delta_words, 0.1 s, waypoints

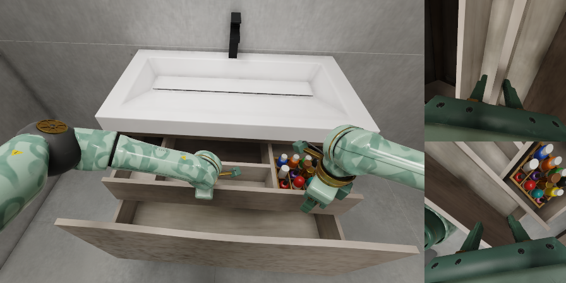R 254 489 217, 2 100 0, 64 -1 77, 55. L -16 601 315, 3 95 31, -8 31 -95, 35. Base. Head 0 50. Camera 1273, 0 77 64, 100 0 0

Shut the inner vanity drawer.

R left 28 down 2 near 31 cw 13 L right 3 up 3 away 31 tipaway 14 tipright 1 close 1 B500500500 E500500
